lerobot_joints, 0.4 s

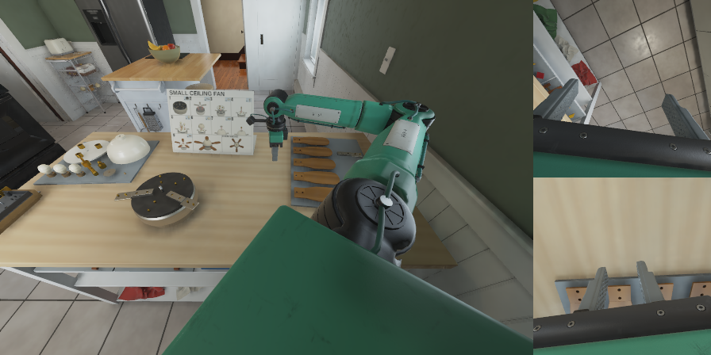R joints 101 97 -101 114 -91 91 -20, 406 -559 122, 0 0 -100, 60 -80 0, 38. L joints -12 120 26 102 121 -94 23, 479 463 367, 0 0 -100, 0 100 0, 110. Torso joints 636. Base. Head -55 45. Camera 100 -67 569, 41 -58 -71, -82 -58 0
{"right_j1.pos": 101.2, "right_j2.pos": 96.6, "right_j3.pos": -100.9, "right_j4.pos": 113.8, "right_j5.pos": -91.0, "right_j6.pos": 90.7, "right_j7.pos": -19.6, "right_grip.pos": 34, "left_j1.pos": -11.8, "left_j2.pos": 120.3, "left_j3.pos": 25.5, "left_j4.pos": 101.6, "left_j5.pos": 121.5, "left_j6.pos": -94.4, "left_j7.pos": 22.8, "left_grip.pos": 100, "t1.pos": 635.7, "forward.pos": 0.0, "left.pos": 0.0, "turn_left.pos": 0.0, "pan.pos": -54.9, "tilt.pos": 45.0}

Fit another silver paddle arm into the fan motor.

{"right_j1.pos": 104.7, "right_j2.pos": 107.5, "right_j3.pos": -103.6, "right_j4.pos": 107.5, "right_j5.pos": -93.8, "right_j6.pos": 91.8, "right_j7.pos": -34.5, "right_grip.pos": 34, "left_j1.pos": -11.9, "left_j2.pos": 120.3, "left_j3.pos": 25.5, "left_j4.pos": 101.6, "left_j5.pos": 121.4, "left_j6.pos": -94.2, "left_j7.pos": 22.9, "left_grip.pos": 100, "t1.pos": 637.3, "forward.pos": 0.0, "left.pos": 0.0, "turn_left.pos": 0.0, "pan.pos": -54.8, "tilt.pos": 45.0}
